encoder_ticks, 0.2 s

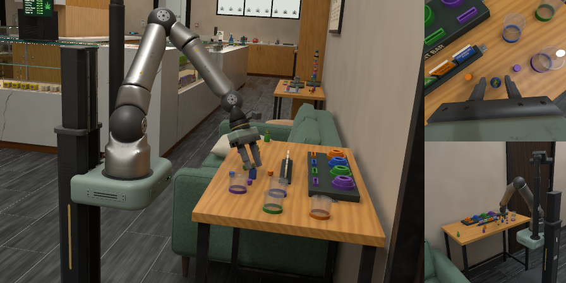R joints 89 -32 110 135 15 17 -135, 432 124 49, 43 -25 -87, -51 -86 0, 42. Torso joints 441. Base. Camera 588 -1315 488, -20 95 -25, 97 22 6
3055,1685,3298,3584,2221,2239,517,42,441,0,0,2048

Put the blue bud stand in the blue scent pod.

3076,1680,3324,3587,2228,2222,517,42,441,0,0,2048
